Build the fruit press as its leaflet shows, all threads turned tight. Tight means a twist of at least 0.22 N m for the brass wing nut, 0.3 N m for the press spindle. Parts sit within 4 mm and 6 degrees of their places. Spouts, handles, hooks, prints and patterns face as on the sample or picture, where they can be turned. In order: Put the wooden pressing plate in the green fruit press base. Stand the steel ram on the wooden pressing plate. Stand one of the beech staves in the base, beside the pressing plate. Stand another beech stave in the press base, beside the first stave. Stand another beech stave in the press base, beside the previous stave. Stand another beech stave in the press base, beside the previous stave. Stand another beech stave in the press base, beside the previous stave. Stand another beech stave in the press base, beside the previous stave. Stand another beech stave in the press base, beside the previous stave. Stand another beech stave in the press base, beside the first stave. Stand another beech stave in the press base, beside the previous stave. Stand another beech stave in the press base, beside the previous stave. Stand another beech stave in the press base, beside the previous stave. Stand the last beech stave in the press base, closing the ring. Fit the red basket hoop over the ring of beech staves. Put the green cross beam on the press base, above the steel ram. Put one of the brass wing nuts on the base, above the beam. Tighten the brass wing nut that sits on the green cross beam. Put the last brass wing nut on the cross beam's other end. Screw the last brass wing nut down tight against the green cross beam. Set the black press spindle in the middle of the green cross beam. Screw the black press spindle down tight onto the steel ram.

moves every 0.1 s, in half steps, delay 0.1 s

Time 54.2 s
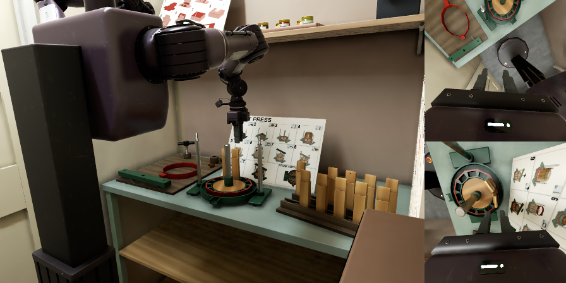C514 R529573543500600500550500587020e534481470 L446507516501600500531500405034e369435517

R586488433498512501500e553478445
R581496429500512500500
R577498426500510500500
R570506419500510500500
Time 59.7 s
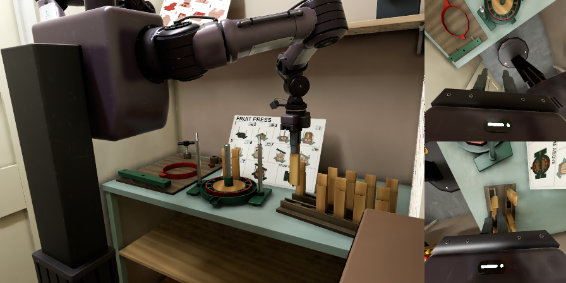C514 R565570496500600500571500571008e560478426 L447507516500600500532500405034e370435517

R453482598504506502500
R451490597508512505500
R447496595510520506500
R440506591510526506500e469514572
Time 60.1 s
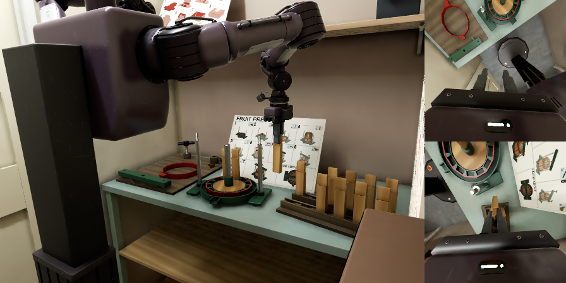C514 R554568517497600504577500564008e555479443 L447507516500600500532500405034e369435517

R431518583511522507500e469520565
R425528573511514507500e472526554
R419538560511506507500
R421544547511500507500
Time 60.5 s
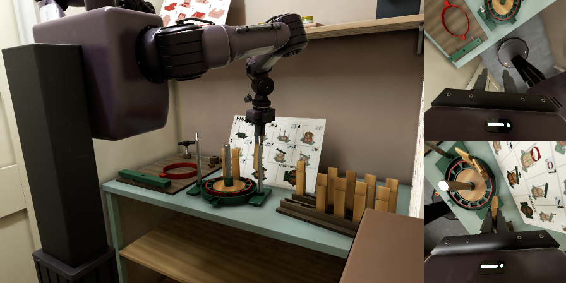C514 R538574534492599512584500555008e549484455 L447507516500600500532500405034e369435517

R444546527508500505500
R468542510504500502500
R489524502
hold
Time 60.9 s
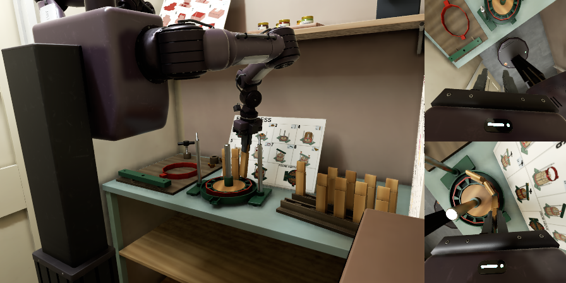C514 R530583539490598515584500555008e547490458 L446507516500600500532500405034e369435517

R500498496
hold
R499500498
R501508497
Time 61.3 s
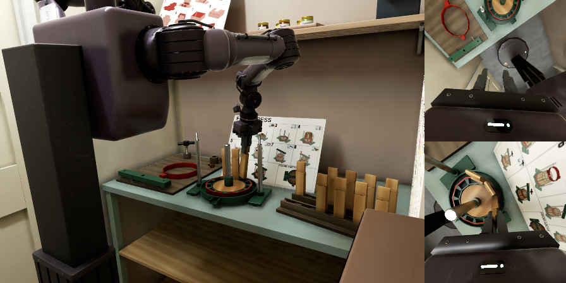C514 R530583539490598515584500555008e547490458 L447507516500600500532500405034e369435517

R502518496
R508514493500502500500
R509504495499502498500
R501500506489500493500
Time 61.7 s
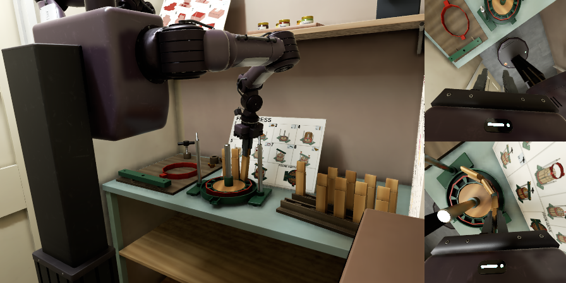C514 R531586538490598515584500554008e547491458 L447507516500600500532500405034e369435517

R491504517477500486500
R485510518478500483500
R484516516486500485500
R491518508
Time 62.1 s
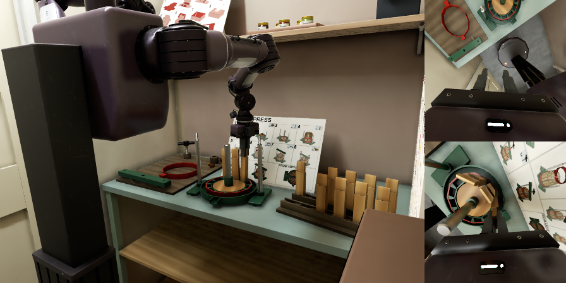C514 R529588542500600500584500554008e533492472 L446507517500600500532500405034e370435517

R496516500
R499510498503500501500
hold
R499502498
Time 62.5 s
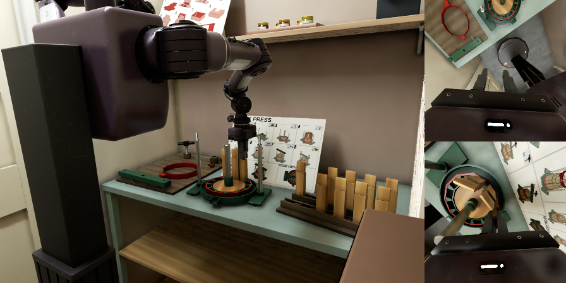C514 R528591542501600500584500555008e531494473 L447507516500600500531500405034e369435517

hold
R499502498501500502512
hold
hold
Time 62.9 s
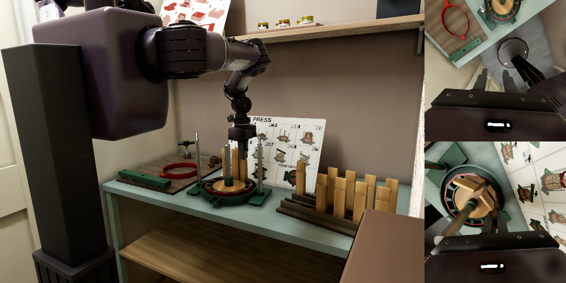C514 R528591543501600499584500555008e530494474 L446507516500600500532500405034e369435517

hold
hold
hold
hold
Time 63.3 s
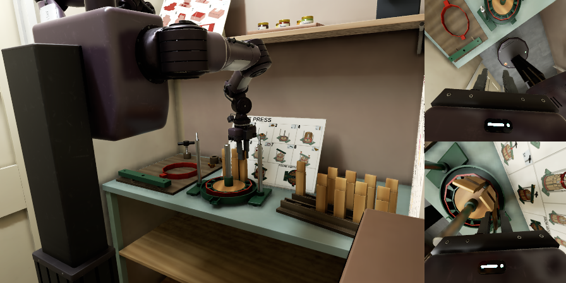C514 R528591543500600500584500555020e531494473 L447507516500600500532500405034e369435517

hold
hold
hold
R501498495
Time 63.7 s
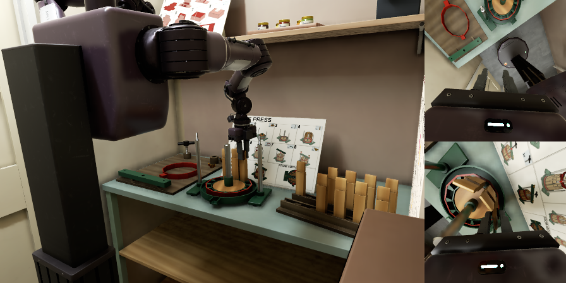C514 R528591543500600500584500555020e531494473 L446507516500600500532500405034e369435517

R503498493
hold
hold
hold
R498466497
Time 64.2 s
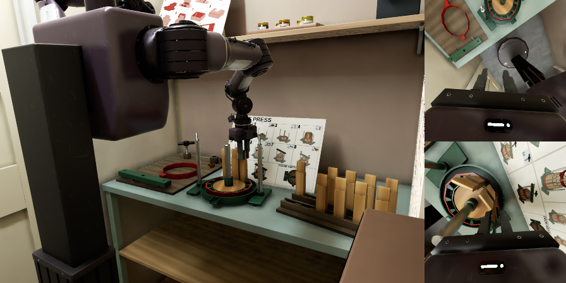C514 R529591542500600500584500555020e532494473 L447507516500600500532500405034e369435517

R501432495
R514422485e517454485
R531428470e525448476
R556446453498496501500e534450463
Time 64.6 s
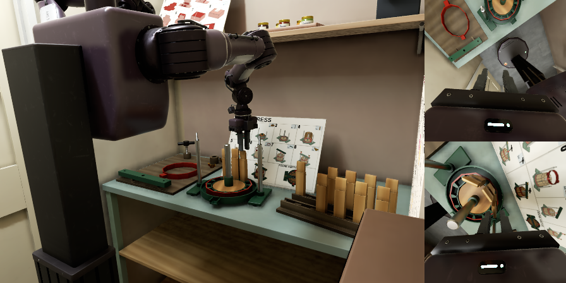C514 R531578541500600500584500555020e537484468 L446507516500600500532500405034e369435517

R576468436497490499500e541460452
R585484428496486498500
R587488427496486498500
R586494425496486498500
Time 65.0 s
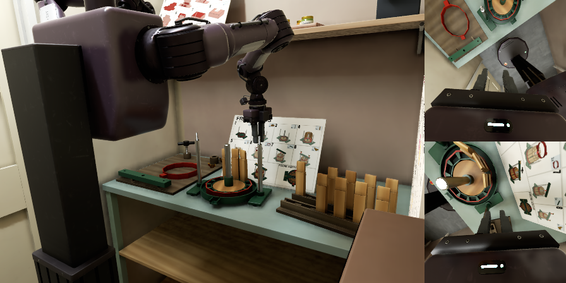C514 R547571527501600498579500561020e547477456 L447507516500600500531500405034e369435517

R584496426495486496500
R580500424495486496500
R578504423496488498500
R577508422498492497500
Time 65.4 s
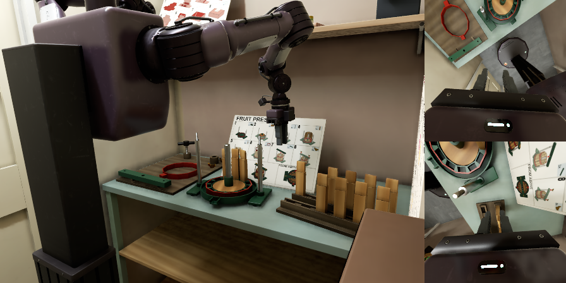C514 R566571511504600496572500569020e554476443 L447507516500600500532500405034e369435517

R576510420497494495500
R576512420495498496500
R577512422
R575512423499500498500
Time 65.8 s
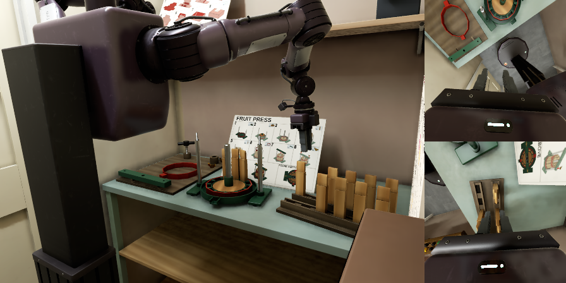C514 R583574494506600493570500571020e559477431 L447507516500600500532500405034e369435517

R575510423
R575510423499500498500
R576510424
R576512424e506522475
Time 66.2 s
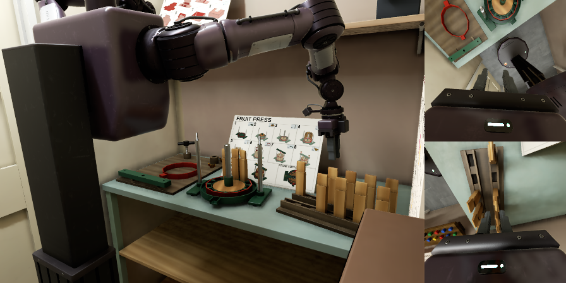C514 R601577477507599493570500571020e561480422 L447507516500600500532500405034e369435517

R573512426e507532480
R557512440e504528491
R540510458
R518504480
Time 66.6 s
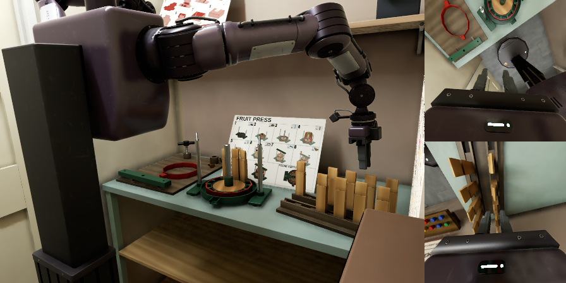C514 R616580463507600493570500571020e562485418 L447507516500600500531500405034e369435517

R503498493
hold
hold
hold
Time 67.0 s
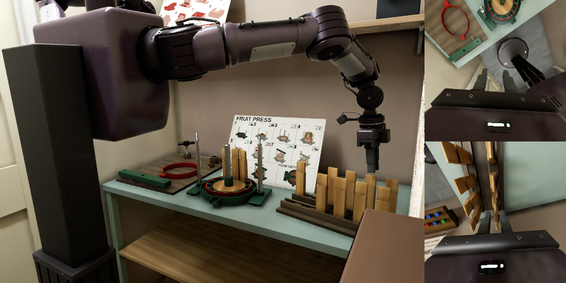C514 R617580461507599493570500571020e562485418 L447507516500600500532500405034e369435517

R497498499
R497498502
R493498504
hold
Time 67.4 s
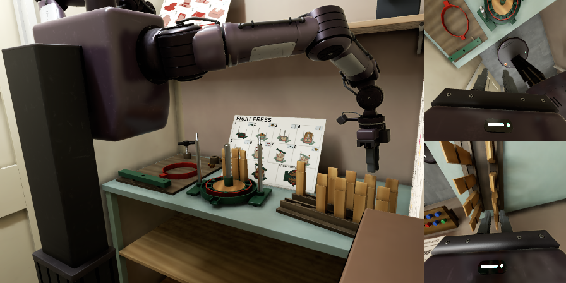C514 R618580462507599493570500571020e562485418 L447507516500600500531500405034e369435517

hold
hold
hold
R496524500
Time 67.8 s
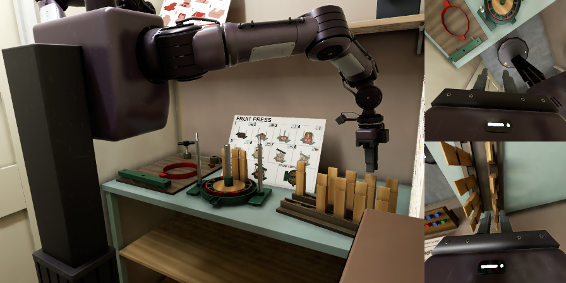C514 R617580462507599493570500571020e562485418 L447507516500600500532500405034e369435517

R496550500
R496556500e499538522
R496544500e500536516
R495524499
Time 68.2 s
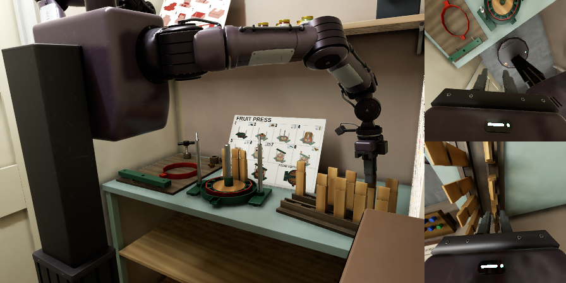C514 R617592462507599492570500571020e562492421 L447507516500600500532500405034e369435517

hold
hold
R497496499500500500480
R497498499
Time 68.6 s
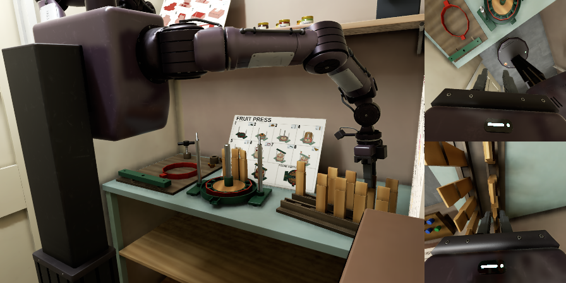C514 R617592462507599493570500571020e562492421 L447507516500600500532500405034e369435517

hold
hold
hold
hold
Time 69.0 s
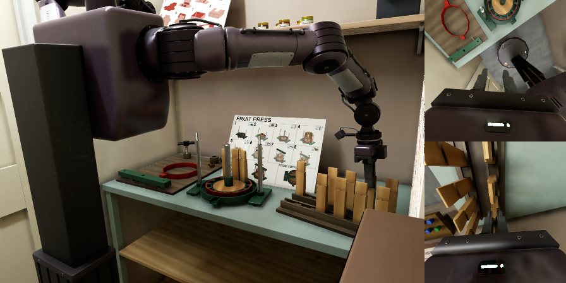C514 R617593462507599493570500571008e562492421 L447507516500600500532500405034e369435517

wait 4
R495496499
hold
hold
hold
R497464499
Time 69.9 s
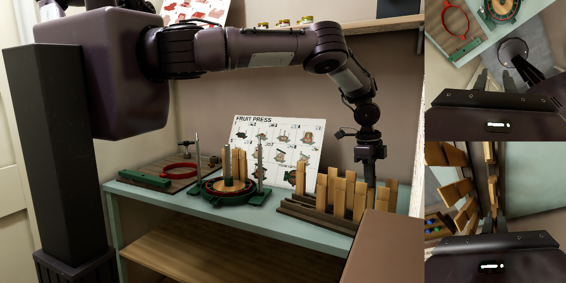C514 R617592462507599493570500571008e562492421 L447507516500600500532500405034e369435517

R496434498
R493418492
R487412489
R474410480
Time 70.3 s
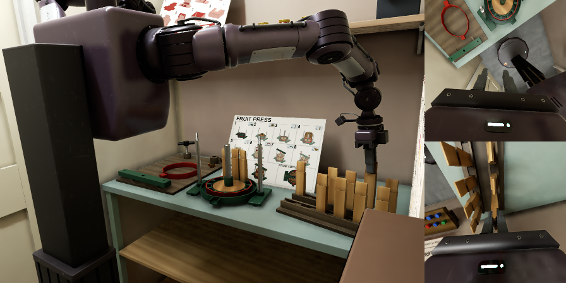C514 R616576461507599493570500571008e562485414 L447507516500600500532500405034e369435517

R458410476
R441418491500500500500e493464457
R430426516e491450485
R428438543502500503500e491448512
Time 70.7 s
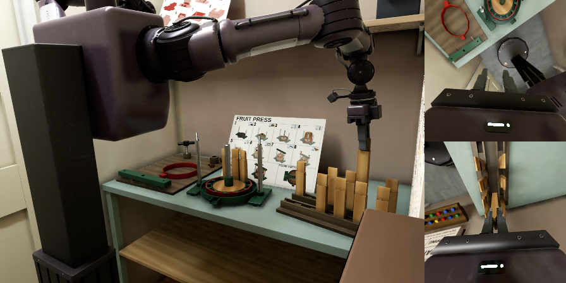C514 R605559460508599493570499571008e561477404 L447507515500600500531500405034e369435517

R432450566503502505500e493456535 L495500503500500500500
R438460579503508505500e494466552
R442466586505514504500e495476561
R443474588506522506500e491474566
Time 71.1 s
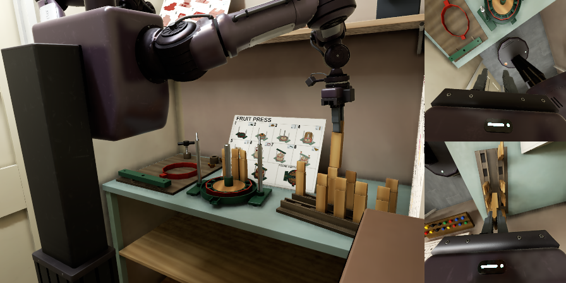C514 R592549477504600496574500567008e559469413 L447507516500600500531500405034e370435517

R443478588506528506500e485472569
R443482588507530503500e484480568
R441488589507532503500e480482568
R438494588507532503500e480488568
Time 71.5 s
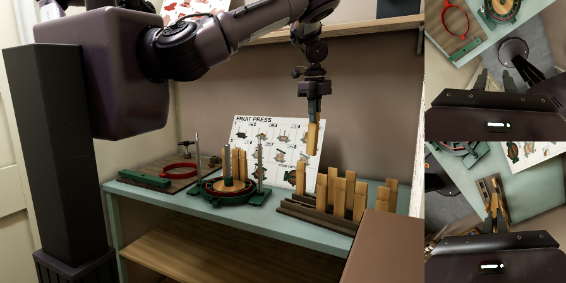C514 R579546496500600500587500549008e556464427 L447507516500600500531500405034e370435517

R437498586507532503500e482500564
R434508581508530502500
R431518576508530502500
R428528566505532501500
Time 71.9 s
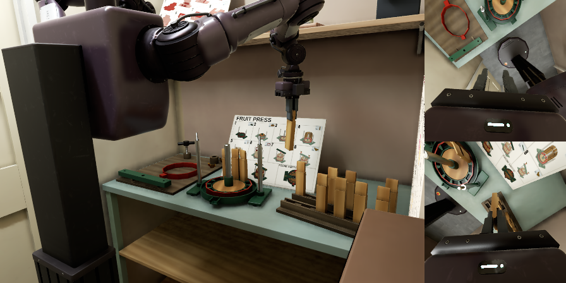C514 R565548515499600505596500527008e553465439 L447507516500600500531500405034e370434517

R424538557505532501500
R420550545505526501500
R423558534503520501500e487528540
R424564525502512499500
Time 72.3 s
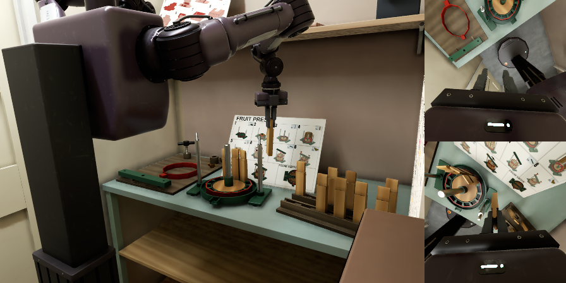C514 R549559526499600507600500507008e550471448 L447507516500600500531500405034e370434517

R425570515
R429574505
R439574499
R459564497
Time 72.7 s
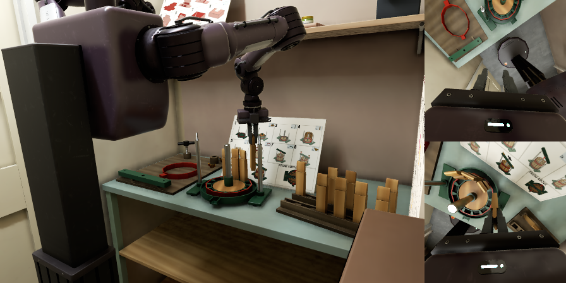C514 R533575528500600508600499505008e548480455 L446507516500600500531500405034e370434517

R479550496
R493526497
hold
hold
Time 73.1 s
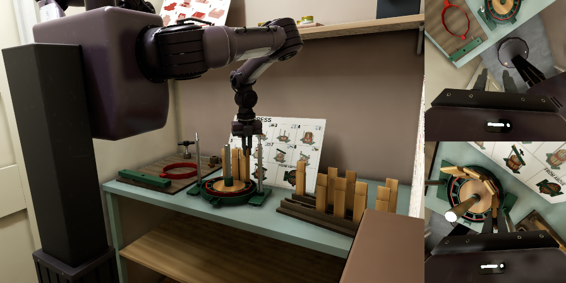C514 R531583528500600508600500506008e548484456 L447507516500600500531500405034e370434517

R500498496
R498500497
R499510498501500502500
R502518499
R508514493
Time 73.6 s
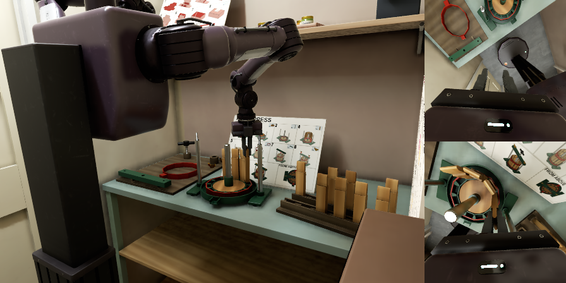C514 R531584528499600508600500505008e548485456 L446507516500600500531500405034e370434517

R508504490498498501500
R505502504486498499500
R501504518475500497500
R495510524474500495500
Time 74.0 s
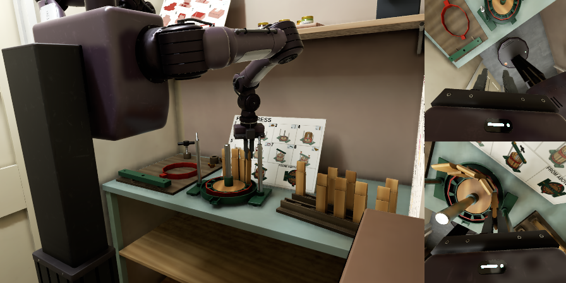C514 R532586529498600501600502506008e542486463 L447507516500600500531500405034e370434517

R493516520482500497500
R496516512492500498500
R498518504
R500510500504500500500
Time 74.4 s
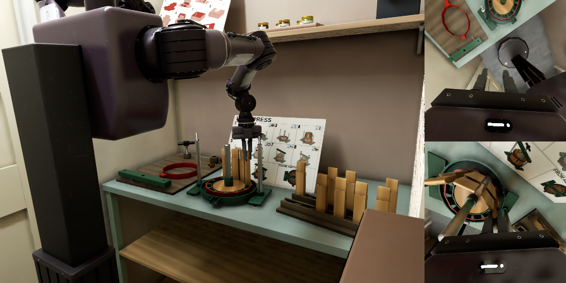C514 R531590533500599488600500506008e532490472 L446507517500600500531500405034e370434517

hold
hold
hold
R500502500503500501512
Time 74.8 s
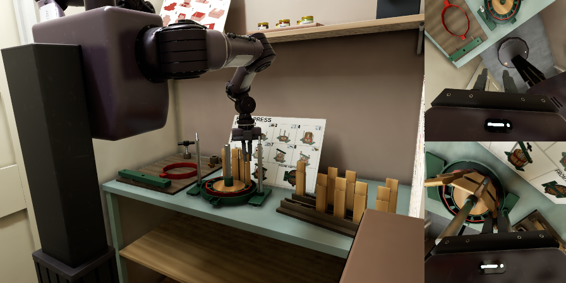C514 R531590533500599489600500506008e533491472 L446507516500600500531500405034e370434517

hold
hold
hold
hold
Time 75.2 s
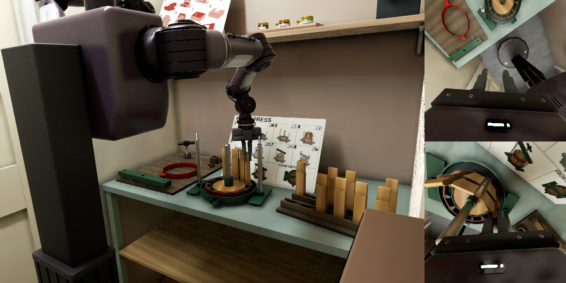C514 R531591533500599489600501506014e533491472 L446507516500600500531500405034e370434517

R500498496
hold
hold
hold
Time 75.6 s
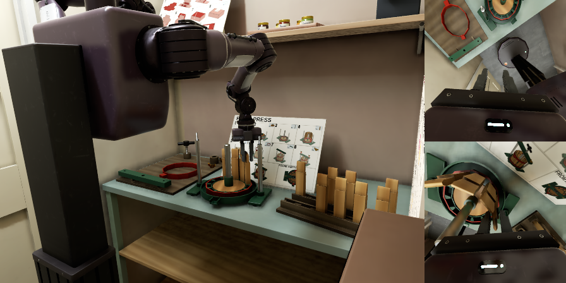C514 R531591533500600490600501506020e534490471 L446507516500600500531500405034e369434517

hold
hold
hold
hold
R501500495
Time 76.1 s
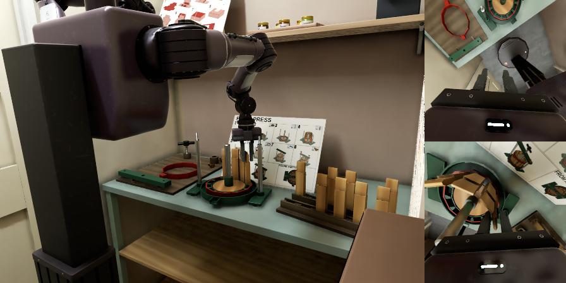C514 R531591533500600490600501506020e534490471 L446507516500600500531500405034e370434517

hold
hold
hold
R500468496
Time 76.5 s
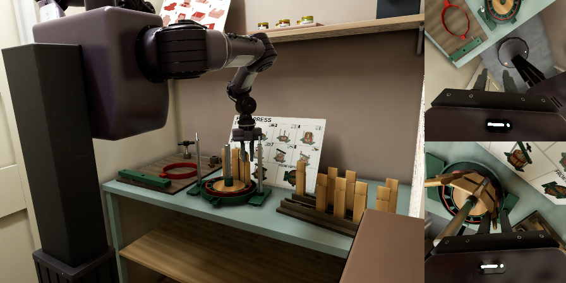C514 R532591533500600490600501506020e534491471 L446507516500600500531500405034e370434517

R500436496
R505418497503496501500
R512420493505492501500e515446479
R531428489513484502500e530444461
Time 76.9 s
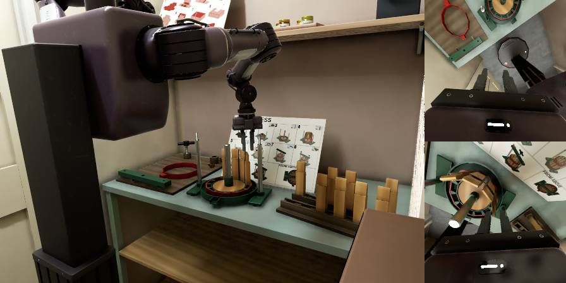C514 R533575532500600493600501509020e537481467 L446507516500600500531500405034e369435517

R551438484520476502500
R565454475524472505500
R573470470525472506500
R573484463523472507500
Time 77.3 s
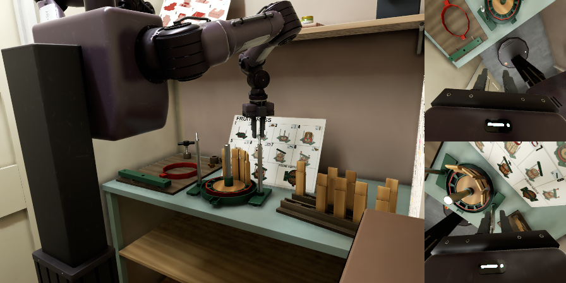C514 R546565528497600509596500529020e550474450 L446507516500600500531500405034e369435517

R568496457521472508500
R561508454521472508500e537512417
R556516450522474510500e528512423
R553524448521474511500e524524427
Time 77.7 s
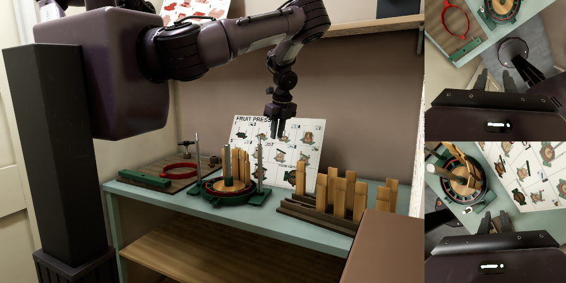C514 R561566518487596524588500548020e558475431 L447507516500600500531500405034e370435517

R549532445519472512500e518532440
R545540447520472514500e513536452
R541544452520472514500
R533540462516478511500
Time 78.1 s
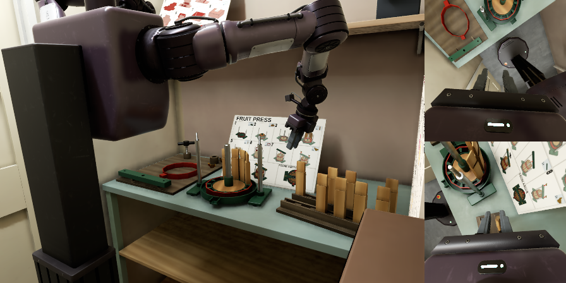C514 R571575507471590533576500566020e562483419 L447507516500600500531500405034e370434517

R522530475511484510500e502532503
R509514488506490506500
R500504496
hold
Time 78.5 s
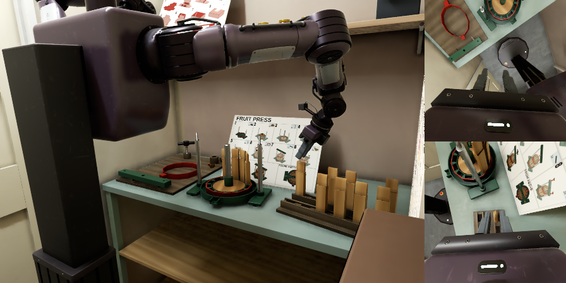C514 R575580504464586535570500572020e562487418 L447507516500600500531500405034e369435517

hold
hold
hold
R497498502
R495496503
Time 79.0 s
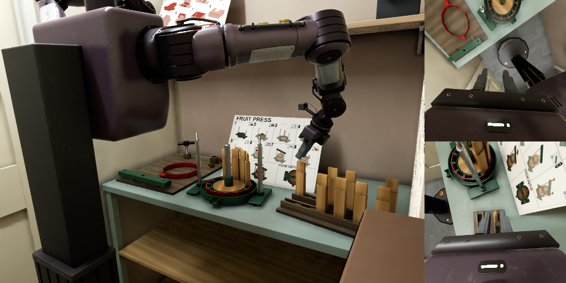C514 R575580504464586535570500571020e562487419 L447507516500600500531500405034e370435517

hold
hold
hold
R496526500
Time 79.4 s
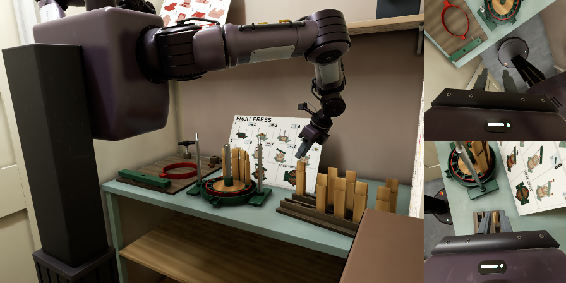C514 R575579504464586535570500571020e562487419 L447507516500600500531500405034e370435517

R496552500
R494554501
R497542502
R496524500499498498500
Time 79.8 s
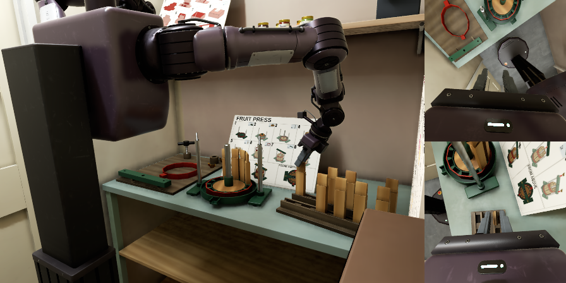C514 R574589505464586535570500572020e562492422 L447507516500600500531500405034e370435517

hold
hold
R496498498500500500480
hold
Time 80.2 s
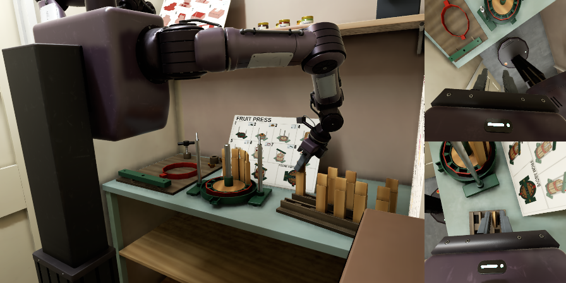C514 R574591505464587534569500572020e562492423 L447507516500600500531500405034e370435517

hold
hold
hold
hold
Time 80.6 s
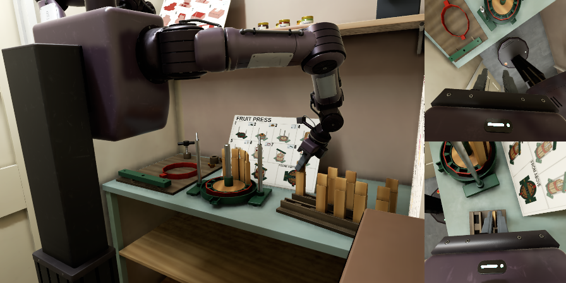C514 R574592505464587534569500572008e562492423 L447507516500600500531500405034e370435517

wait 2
R497466499
R497436499
R495422499502504499500
R488422496500508500500
